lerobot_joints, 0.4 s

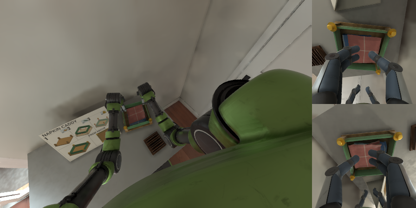R joints -4 11 102 -7 -74 -165, 587 -193 985, -1 6 -100, -98 19 2, 21, tips 0 -20 145, 12 18 147, -12 19 147. L joints -25 22 86 -7 -69 -165, 608 -23 985, -3 -5 -100, 98 -19 -2, 20, tips 0 19 146, 12 -18 147, -12 -18 147. Torso joints 733. Base. Camera 94 -35 1726, 47 -27 -84, -50 -87 0
{"right_j1.pos": -3.7, "right_j2.pos": 10.7, "right_j3.pos": 101.8, "right_j4.pos": -7.0, "right_j5.pos": -73.9, "right_j6.pos": -164.6, "right_grip.pos": 17, "right_thumb_x.pos": 0.0, "right_thumb_y.pos": -19.5, "right_thumb_z.pos": 145.4, "right_index_x.pos": 11.5, "right_index_y.pos": 18.3, "right_index_z.pos": 146.7, "right_middle_x.pos": -11.5, "right_middle_y.pos": 18.6, "right_middle_z.pos": 147.0, "left_j1.pos": -25.3, "left_j2.pos": 21.8, "left_j3.pos": 85.9, "left_j4.pos": -7.1, "left_j5.pos": -69.2, "left_j6.pos": -164.5, "left_grip.pos": 16, "left_thumb_x.pos": 0.0, "left_thumb_y.pos": 19.3, "left_thumb_z.pos": 145.6, "left_index_x.pos": 11.5, "left_index_y.pos": -18.2, "left_index_z.pos": 146.7, "left_middle_x.pos": -11.5, "left_middle_y.pos": -17.8, "left_middle_z.pos": 146.6, "t1.pos": 733.4, "forward.pos": 0.0, "left.pos": 0.0, "turn_left.pos": 0.0}

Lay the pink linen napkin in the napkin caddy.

{"right_j1.pos": -3.5, "right_j2.pos": 10.4, "right_j3.pos": 102.7, "right_j4.pos": -6.9, "right_j5.pos": -74.6, "right_j6.pos": -164.9, "right_grip.pos": 17, "right_thumb_x.pos": 0.0, "right_thumb_y.pos": -20.3, "right_thumb_z.pos": 145.5, "right_index_x.pos": 11.5, "right_index_y.pos": 18.7, "right_index_z.pos": 146.5, "right_middle_x.pos": -11.5, "right_middle_y.pos": 19.2, "right_middle_z.pos": 146.2, "left_j1.pos": -25.3, "left_j2.pos": 21.4, "left_j3.pos": 87.1, "left_j4.pos": -7.1, "left_j5.pos": -70.0, "left_j6.pos": -164.6, "left_grip.pos": 16, "left_thumb_x.pos": 0.0, "left_thumb_y.pos": 20.0, "left_thumb_z.pos": 145.7, "left_index_x.pos": 11.5, "left_index_y.pos": -18.9, "left_index_z.pos": 146.8, "left_middle_x.pos": -11.5, "left_middle_y.pos": -18.2, "left_middle_z.pos": 146.5, "t1.pos": 733.4, "forward.pos": 0.2, "left.pos": 0.0, "turn_left.pos": 0.0}
